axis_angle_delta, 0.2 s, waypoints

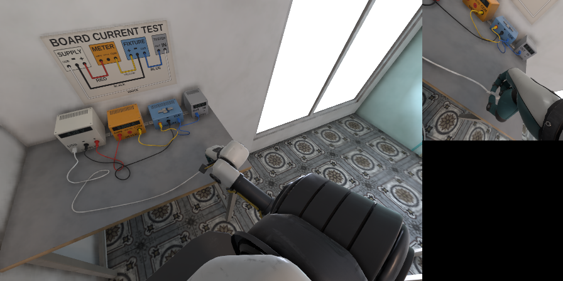R 366 -330 40, 0 0 -100, 98 -18 0, 0, tips 17 35 106, 20 53 108, 7 43 65, -10 41 57, -21 40 52. Base. Head -40 49. Camera 50 -55 685, 50 -42 -75, -64 -77 0

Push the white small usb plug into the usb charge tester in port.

position: 0.0 0.1 0.0; rotation: 0.92 0.39 0.01 0.1; thumb: 0.2 0.9 -0.5; index: 0.1 -1.0 -0.7; middle: 0.0 0.1 -0.2; ring: 0.0 0.1 -0.1; little: 0.1 0.0 0.0
base: 0.0 0.0 0.0
